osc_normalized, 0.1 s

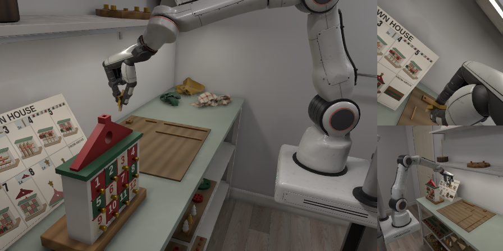R 722 146 1134, 9 -12 -99, 99 -9 11, 0, tips 21 49 177, 24 72 178, 9 64 89, -14 61 79, -31 59 72. Base. Camera 232 948 1427, 27 -88 -38, -94 -32 7

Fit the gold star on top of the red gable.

[-0.057, 0.122, 0.061, 0.010, -0.008, -0.014, 1.00, 0.000, 0.000, 0.000, 0.000, 0.000, 0.000, 0.000, 0.000, 0.000, 0.000, 0.000, 0.000, 0.000, 0.000, 0.000, 0.000, 0.000, 0.000]
